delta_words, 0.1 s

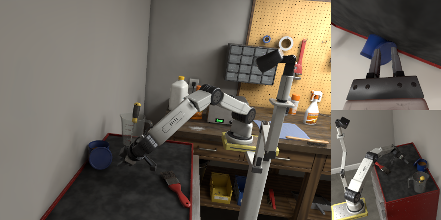R -129 560 960, -55 69 47, -13 48 -87, 20. Camera 617, 3 32 95, 100 -8 0

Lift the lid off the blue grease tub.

R up 2 away 10 tipnear 10 cw 12 tipleft 1
